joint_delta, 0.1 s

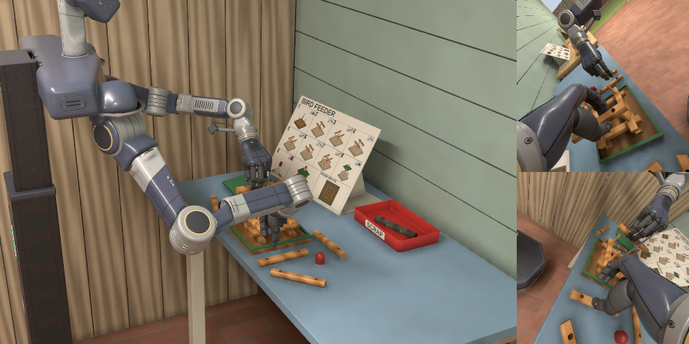R joints 59 54 -76 73 93 -82 -80, 477 -231 82, 1 10 -99, 6 99 10, 37, tips 15 21 125, 23 72 125, 6 73 126, -10 40 66, -21 39 60. L joints 23 67 -80 71 96 -62 -51, 512 -28 142, 0 -10 -100, -2 100 -10, 17, tips 16 -29 124, 24 -61 125, 7 -60 126, -10 -43 56, -22 -42 51. Torso joints 602. Base. Camera -253 -1771 1021, 38 84 -40, 91 -41 1

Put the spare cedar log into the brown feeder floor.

R450512495406525492408501t500500500m500501500r500500500l500500500 L501500500501500500501485t502480493i498511496m499510496r500500500l501501501 B500500500
